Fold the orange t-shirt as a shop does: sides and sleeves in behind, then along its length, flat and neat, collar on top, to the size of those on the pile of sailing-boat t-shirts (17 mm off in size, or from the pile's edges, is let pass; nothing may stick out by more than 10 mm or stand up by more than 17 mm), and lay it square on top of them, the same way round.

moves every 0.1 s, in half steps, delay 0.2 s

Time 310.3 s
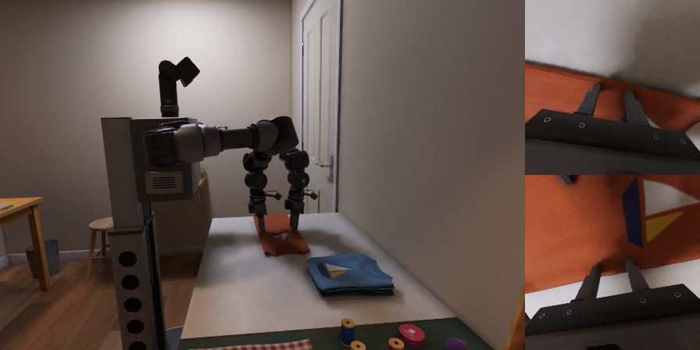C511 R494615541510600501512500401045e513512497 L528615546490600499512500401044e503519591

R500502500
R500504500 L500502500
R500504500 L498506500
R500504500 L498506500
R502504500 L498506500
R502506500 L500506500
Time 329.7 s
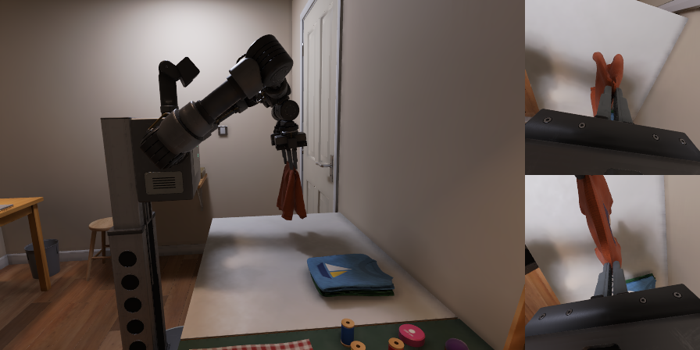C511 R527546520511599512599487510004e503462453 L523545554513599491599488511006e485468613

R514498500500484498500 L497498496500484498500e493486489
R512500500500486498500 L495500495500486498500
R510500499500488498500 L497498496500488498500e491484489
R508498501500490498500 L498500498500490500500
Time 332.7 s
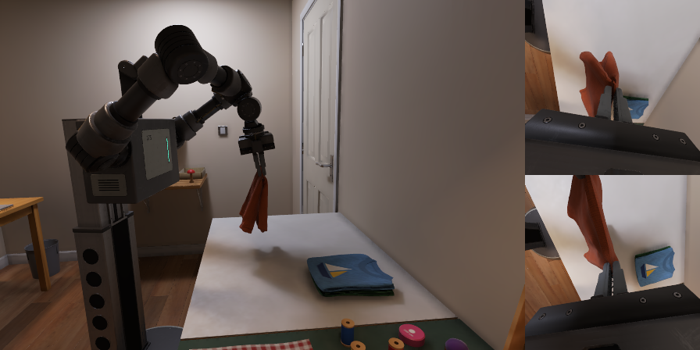C511 R495545487515598511599484505004e452463428 L493545520516598491599485505006e472464586

L504502501 B501500480
B500500470
R491494495 L493496495 B500500461
R495496495 B500500453
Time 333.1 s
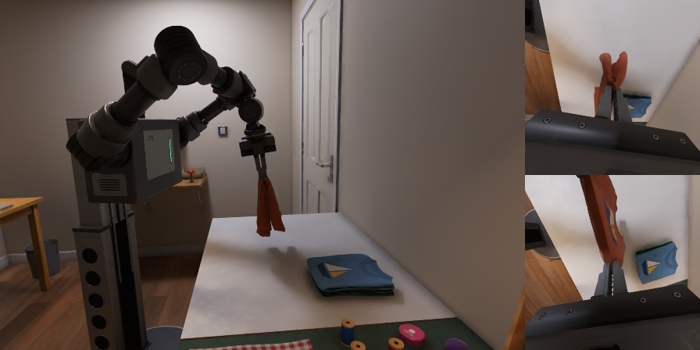C511 R496546481515598510599485500004e448463425 L495546514514598490599486500006e475464581

L502500496 B500500445
R502502498500502500500 L502502498 B500500438
B500500434
B500500428
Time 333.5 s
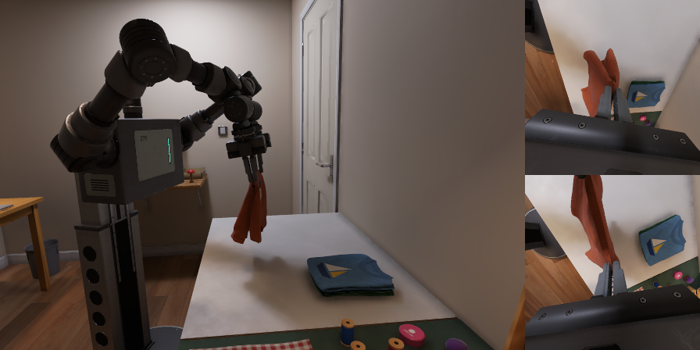C511 R487546461516598508598485484004e432463413 L493546494513598488598486485006e484464563

B500500424
B500500420
L500500498500502500500 B500500417
R500500500 B500500416
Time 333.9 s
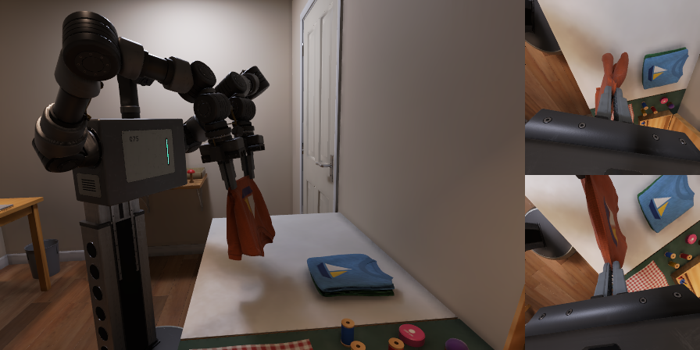C511 R471546436518598504591485463004e406462402 L484545467510598485592486463006e490464537

B500500417
B500500418
B500500421
B500500424
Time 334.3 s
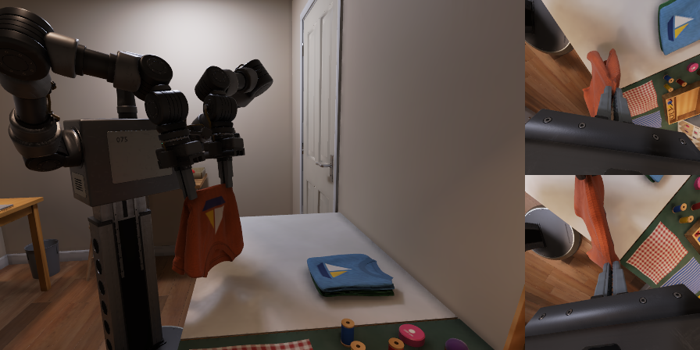C511 R447546413518598499580485441004e376462396 L467546440506598483580486441006e491464506

B500500429
B500500434
B500500441
L502498502 B500500447
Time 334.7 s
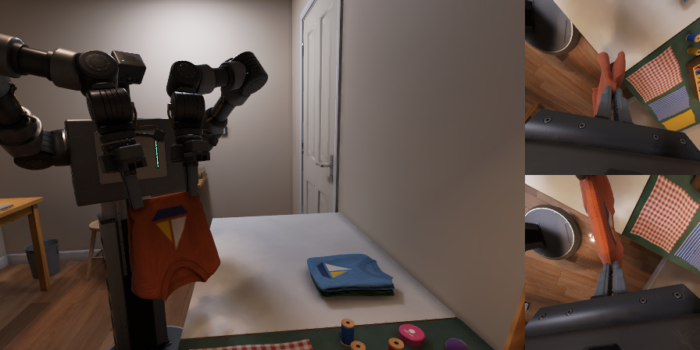C511 R423546399518598495565485426004e350462397 L448546421502598483565486426006e485464481

B500500455
L502500502 B500500464
R504500501 L502500502 B500500474
L504500502 B500500483
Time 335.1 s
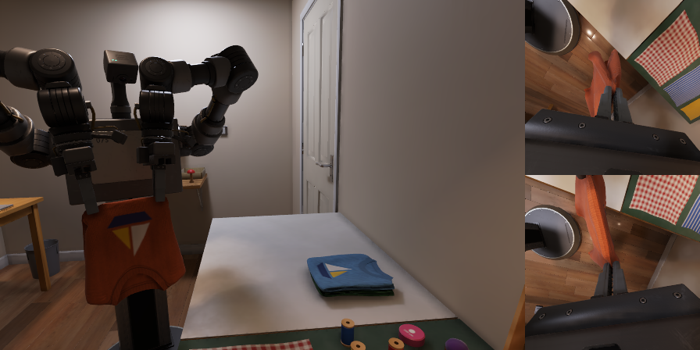C511 R406546393517598493554485418004e333462401 L434545411500598482555486417006e479464465

R504500502 B500500492
L504500502 B506500500
B517500507
L502502498500498500500 B531500513
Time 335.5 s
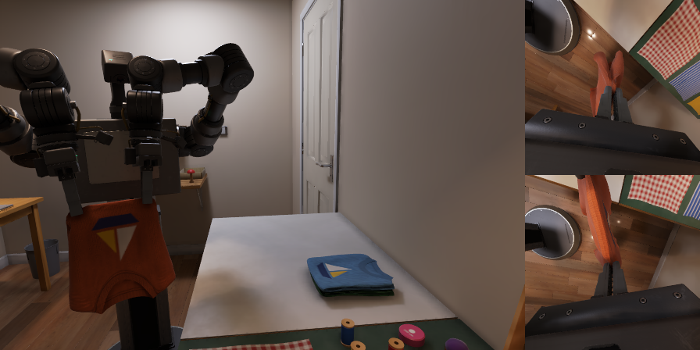C511 R402546392517598492552484416004e330463402 L431545410499598482552485416006e478464461

B543501518
B554501522
R507504495 B560501523
L504500499 B562501523
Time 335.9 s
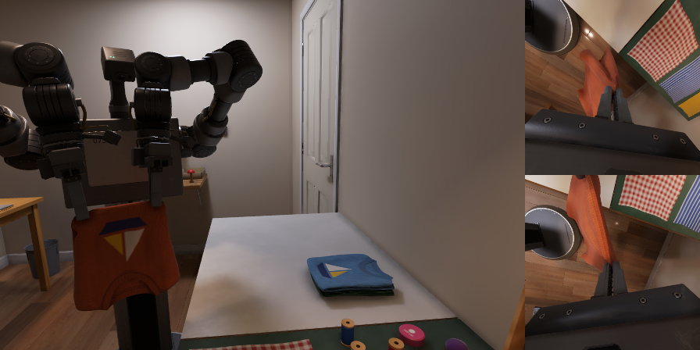C511 R416546378517598493556484419004e343463384 L443545397500598482557485419006e487464451

B560501524
B556501522
B547501518
R498498502 B536501514
